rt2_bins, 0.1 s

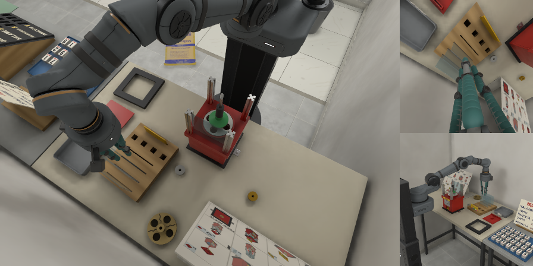R 693 -118 159, 0 0 -100, -100 8 0, 24. Base. Camera 755 191 754, -35 -21 -91, -50 86 -1

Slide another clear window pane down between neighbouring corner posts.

0 129 128 121 128 128 128 207 128 128 128
